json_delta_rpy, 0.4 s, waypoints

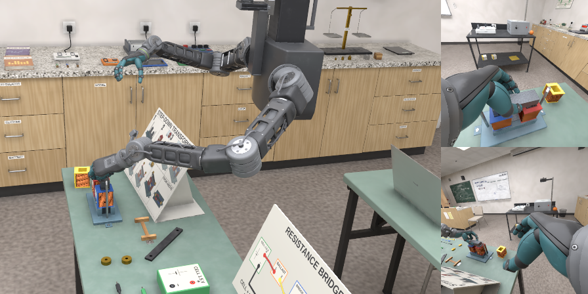R 542 -304 347, 6 72 -69, 95 17 25, 69, tips 15 5 124, 21 88 126, 4 89 125, -12 89 122. L 668 149 140, 7 -59 -81, -99 -14 1, 24, tips 15 -26 124, 24 -65 125, 7 -65 125, -10 -43 55. Base. Camera 690 1808 1024, -23 -88 -42, -97 22 8

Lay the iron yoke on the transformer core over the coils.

{"right": {"position": {"x": 0.5, "y": 0.1, "z": 0.3}, "thumb": {"thumb_x": 0.0, "thumb_y": -0.1, "thumb_z": 0.0}, "index": {"index_x": 0.0, "index_y": -0.2, "index_z": 0.0}, "middle": {"middle_x": 0.0, "middle_y": -0.1, "middle_z": 0.0}}, "left": {"position": {"x": 0.4, "y": 0.1, "z": -2.9}, "rotation": {"roll": -0.1, "pitch": 0.0, "yaw": 0.5}, "grip": 0.09, "thumb": {"thumb_x": 6.3, "thumb_y": -35.8, "thumb_z": -15.8}, "index": {"index_x": -3.1, "index_y": 18.4, "index_z": -6.9}, "middle": {"middle_x": -1.2, "middle_y": 17.8, "middle_z": -8.1}, "ring": {"ring_x": 0.0, "ring_y": 0.0, "ring_z": -0.1}}, "base": {"forward": 0.0, "left": 0.1, "turn_left": 0.0}}
